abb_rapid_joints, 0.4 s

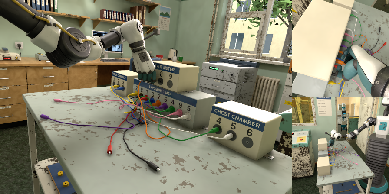R joints 40 35 63 7 -100 134, 505 -600 939, 52 -4 -85, -73 -54 -42, 10, tips 17 29 107, 18 65 107, 7 43 74, -10 40 66, -22 39 60. Torso joints 373. Base. Camera -370 -640 1109, 96 5 -27, 7 -99 8
MoveAbsJ [39.6,35.1,63.4,7.0,-99.9,133.7], vmax, fine, tool0;
g_MoveTo 10.4;
Set_thumb [17.4,29.0,106.6];
Set_index [17.5,65.5,107.5];
Set_middle [6.6,43.3,73.7];
Set_ring [-10.1,40.0,65.9];
Set_little [-21.6,39.2,59.8];
Set_torso [372.8];
Set_base [0.0,0.0,0.0];

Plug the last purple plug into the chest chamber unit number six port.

MoveAbsJ [30.4,38.8,80.8,10.3,-106.5,131.3], vmax, fine, tool0;
g_MoveTo 10.6;
Set_thumb [17.0,28.2,106.5];
Set_index [17.2,65.3,107.7];
Set_middle [6.6,43.4,73.8];
Set_ring [-10.1,40.2,65.4];
Set_little [-21.4,39.3,59.9];
Set_base [0.0,-0.1,0.0];
